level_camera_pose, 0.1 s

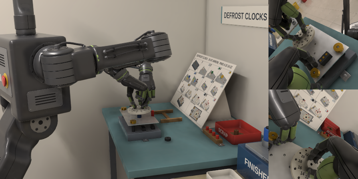R 8 398 1333, 4 100 2, 100 -4 8, 15, tips 14 30 124, 23 60 125, 6 61 125, -10 43 56, -22 42 51. L 28 435 1464, 1 100 0, 5 0 100, 35, tips 15 -22 124, 24 -71 126, 6 -72 125, -10 -41 66, -22 -39 60. Base. Camera 514, -1 24 97, 100 3 0
R502600583504600502600496508015t500500500i500500500m500500500r500500500l500500500 L507609616501600500505500600035t500500500i500500500m500500500r500500500l500500500 B500500500

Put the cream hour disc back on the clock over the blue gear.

R502600583504600502600496508001t501516495i499494499m500490496l501499500 L507609616501600501505499600035t500501500
